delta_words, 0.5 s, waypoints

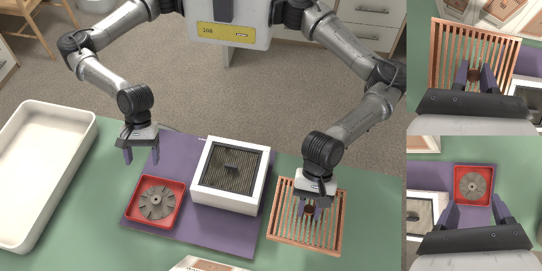R -241 873 563, -3 87 -50, -100 0 6, 66. L 192 897 401, -14 86 -48, -96 0 27, 27. Base. Camera 1062, -7 81 59, 100 8 0

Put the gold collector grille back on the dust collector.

R right 0 L left 66 up 22 away 85 tipaway 0 close 25 B500500500
